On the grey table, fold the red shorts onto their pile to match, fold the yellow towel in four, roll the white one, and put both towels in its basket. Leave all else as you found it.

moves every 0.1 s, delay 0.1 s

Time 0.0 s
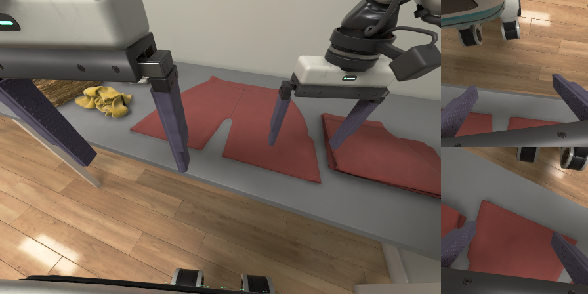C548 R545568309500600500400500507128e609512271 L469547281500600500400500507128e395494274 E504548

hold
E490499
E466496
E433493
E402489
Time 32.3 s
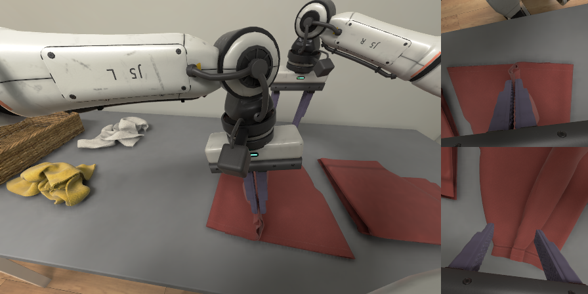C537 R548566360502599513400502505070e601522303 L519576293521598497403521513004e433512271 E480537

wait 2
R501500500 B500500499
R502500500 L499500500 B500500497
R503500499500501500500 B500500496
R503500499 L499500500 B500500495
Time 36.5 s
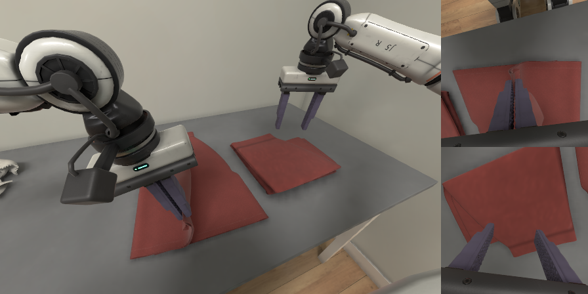C537 R555566358503599513400501510070e605524300 L480576290520598506407521470004e399509254 E480537

L487500496500495501500 B500500476
R499500500 L487500496500495501500 B500500477
L487500495500496500500 B500500477
R499500500 L487500494500496499500 B500500477
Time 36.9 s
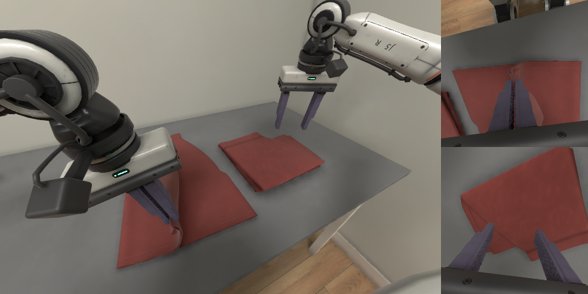C537 R555566358503599513400501510070e605524300 L475576288519598508410520462004e394509250 E480537

L487500494500496500500 B500500478
R499500500 L488499495500495500500 B500500479
L489499495499495500500e492497489 B500500479
R499500501 L489500494499496500500 B500500479
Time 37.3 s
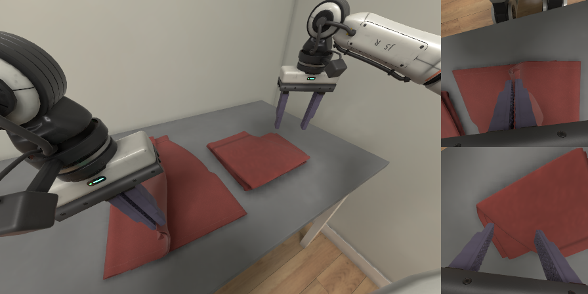C537 R554566358503599513400501510070e605524300 L469576286519598510413521456004e389510245 E480537

L489500494500496500500 B500500480
R499500500 L489500494500496500500 B500500481
R498500500500499500500 L490500494500496500500 B500500481
L490500495500496500500 B500500481
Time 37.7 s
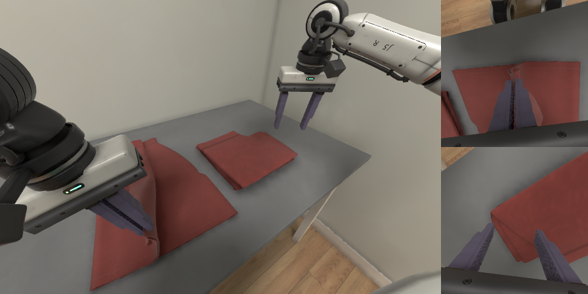C537 R554566358503599513400501510070e604524301 L464577283518598510416521451004e386510240 E480537

R499500501 L491500495500497500500 B500500482
R498500501 L491500494500497500500 B500500484
R497500500 L491500494500497500500 B500500485
R497500500 L492500494500497500500 B500500485
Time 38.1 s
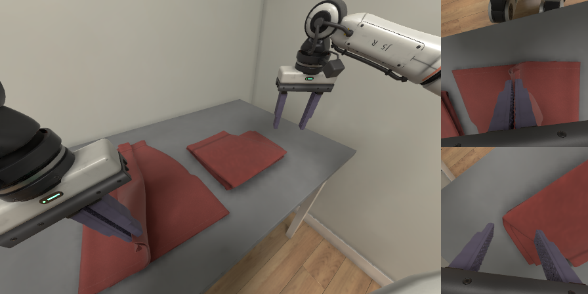C537 R553567358502599513400501509070e604523301 L460577281518598511419521446004e382511236 E480537

R498500501500499500500 L493500495500497500500 B500500486
R499500501 L493500495500497500500 B500500487
R498500500 L493500495500497500500 B500500488
R498500500 L494500496500497500500 B500500488
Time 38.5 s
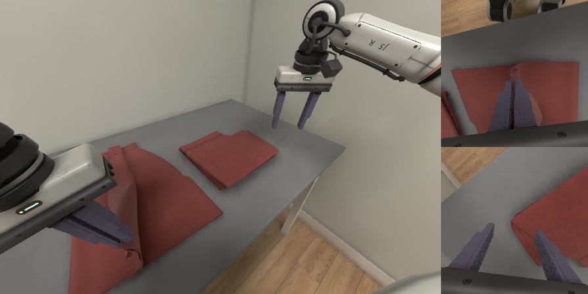C537 R552567359502599513400501508070e603523301 L456577279517598512421521442004e380511232 E480537

R498500501 L495500496500498500500 B500500489
R498500501 L495500496500498500500 B500500491
R497500501500499500500 L495499496500498500500 B500500492
L495499496500498500500 B500500493
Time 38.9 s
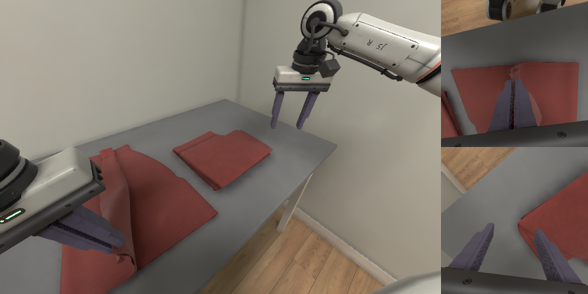C537 R551567359502599513400501508070e603523302 L454577277516598513424521439004e378512229 E480537

R498500501 L496500497500498500500 B500500493
R498500501 L497500498 B500500494
R498500501 L497500498500499500500e499497494 B500500496
R497500501500499500500 L498500498e499498495 B500500497
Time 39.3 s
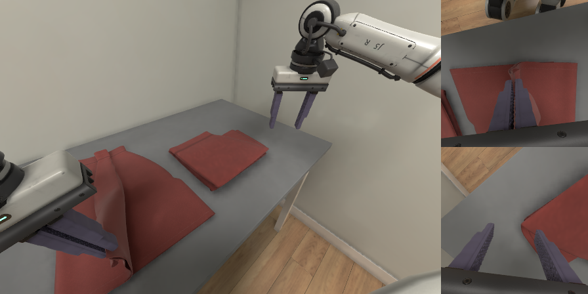C537 R550567359502599513400501507070e602523302 L452577275516598513425521437004e377513227 E480537

R497500500 L498500498500499500500
R497500500 L498500499
R498500501 L499500499
R498500501
